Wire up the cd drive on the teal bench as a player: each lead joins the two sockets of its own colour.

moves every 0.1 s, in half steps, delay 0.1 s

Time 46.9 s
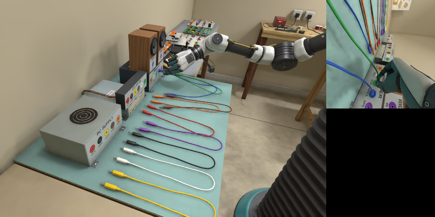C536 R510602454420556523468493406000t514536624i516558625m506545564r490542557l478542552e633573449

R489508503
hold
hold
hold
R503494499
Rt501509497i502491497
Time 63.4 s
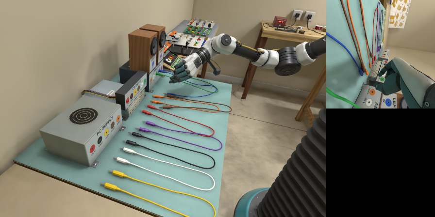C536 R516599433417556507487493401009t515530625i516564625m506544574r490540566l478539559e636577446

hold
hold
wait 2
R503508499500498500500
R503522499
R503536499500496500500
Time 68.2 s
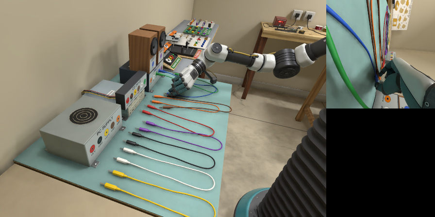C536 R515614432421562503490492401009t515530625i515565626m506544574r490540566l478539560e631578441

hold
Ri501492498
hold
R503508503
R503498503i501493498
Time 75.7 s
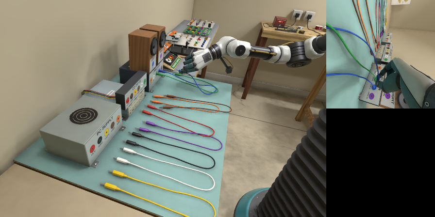C536 R529599456425556535453493412000t515536624i516557626m507545564r490543556l478541551e654574459

R542534558499526502500t501516494i502485494r500500499
R532556544500516500500i503484494
R519566525
R509558509t501511497i502490497
R504540501t501507498i500493498
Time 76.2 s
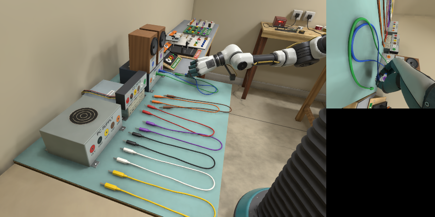C536 R537611469431556546440493420000t514537624i517557626m507545563r490543556l478541551e663574461

R501518498m500500501r500500501
hold
Ri501492497l500500501
hold
hold
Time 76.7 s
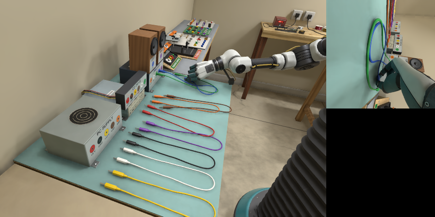C536 R538615469431556546440493420000t514536624i516558626m507545564r490543557l478541552e663576459

hold
Rt501505499i501495499
Rt500501500i500499500
Rt500499500i500501500
Rt500497500i499503500
Rt500495500i499505500m500500501r500500501l500500501
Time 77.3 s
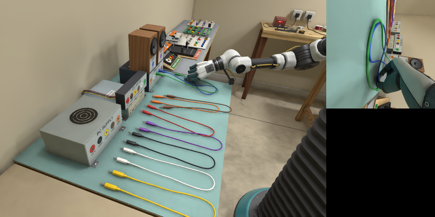C536 R538615469431556546440493420003t513535625i516559626m507545564r490543557l478541552e663576459

Rt501495500m500499505r500500503
Rt502496500m500500504r500500504l501497503
Rt503497500m500499506r500498505l501498504
Rm499499505r500499503l500499502
Rt503498500i500499499r500500502l500500502
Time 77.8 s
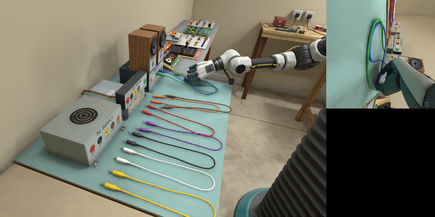C536 R537615469431556546440493420009t514530624i515564626m507544570r490541562l479539556e663576459

Rt503499500m500500502r500500502
Rm500500502l501499502
R503494499m500500502l501500502
R503480499t504500500r500499501
R501462496r500499501
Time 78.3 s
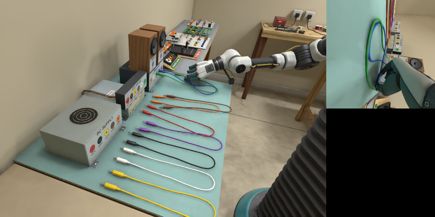C536 R538615469431556546440493420009t515529624i515563625m506543574r490541565l479539558e663576459

R497440491t500501500r500499501l500500501
R492432479t498501500
R484436461500498500500
R475450443500496500500
R464468425500492500500
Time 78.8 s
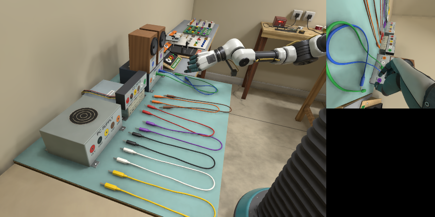C536 R535601464431556546441493419008t516530624i515563625m506543574r490540566l479539559e662572463

R458484410500490500500
R454490403499488502500
R455494401499488502500
R456496403500488500500
R456496403500486500500
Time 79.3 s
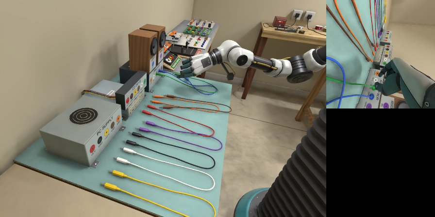C536 R524598440427556539449492414008t516530624i515563625m506543574r490540566l479539559e650585444

R456498405500486500500
R456498403500488500500
R456498403500488500500
R458498404500488500500
R458498404500490500500
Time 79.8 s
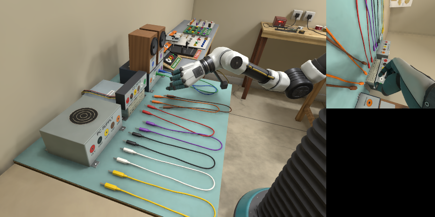C536 R512599415423556531459493409008t516530624i515563625m506543574r490540566l479539559e636589420

R456498403500492500500
R456498403
R458498406
R462498411
R470496427
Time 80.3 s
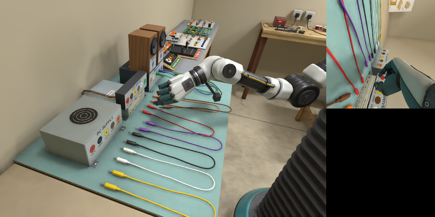C536 R501599390422556527463493407008t516530624i515563625m506543574r490540566l479539559e624585398

R478496446
R487496464
R494496481
hold
hold
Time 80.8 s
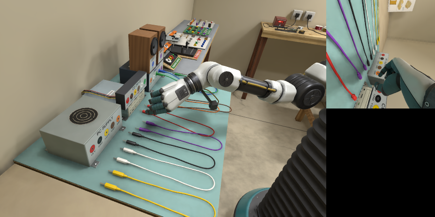C536 R496599379422556527463493407008t516530624i515563625m506543574r490540566l479539559e620580389

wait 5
R504508501
R504522501
R504538501
R504548501501498503500
R503552503
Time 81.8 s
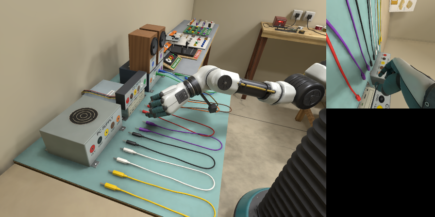C536 R496604380422556527463493407008t516530624i515563625m506543574r490540566l479539559e620580389

R504548501
R502534501500500500500
R503520499
R503508499
hold
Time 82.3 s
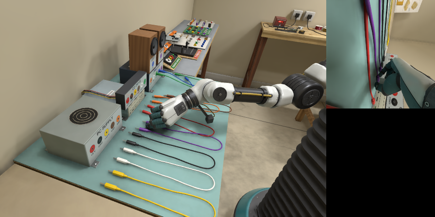C536 R496615381421555527464493407008t515530624i515563625m506543574r490540566l479539559e621581391

hold
Rt502500501
Rt502503501i500496501
Rt502504500i500496500
Rt502506500i501494500
Rt502506500i501493500
